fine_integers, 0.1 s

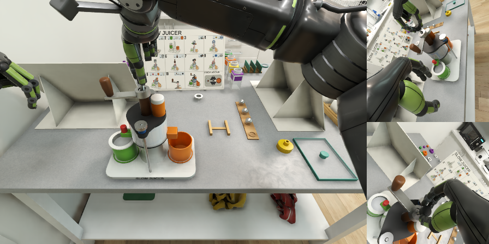R 508 108 1130, 4 -3 -100, 94 35 2, 17, tips 15 29 124, 24 61 125, 6 62 125, -10 42 57, -22 41 52. L 389 339 1126, 0 -1 -100, -58 82 0, 51, tips 15 -13 124, 24 -79 125, 6 -80 125, -10 -40 66, -21 -39 59. Base. Head 0 41. Camera 106 4 1337, 75 0 -66, 0 -100 0
50797,10800,113049,17619,25461,-27,1727,1481,2914,12434,2362,6054,12510,598,6228,12524,-976,4189,5733,-2174,4129,5232,38940,33881,112627,9513,-29896,77,5111,1528,-1349,12415,2399,-7930,12522,618,-7989,12530,-966,-4032,6581,-2123,-3912,5937,0,0,0,-2,7217

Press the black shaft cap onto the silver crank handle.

50930,11238,113033,17609,25457,77,249,1545,3593,12297,2299,5846,12459,574,5822,12411,-1020,4195,5764,-2131,4087,5280,38935,33805,112656,9522,-29897,70,5152,1538,-1320,12463,2398,-8007,12519,620,-7977,12526,-966,-4031,6525,-2151,-3966,5877,-1,1,1,-15,7227
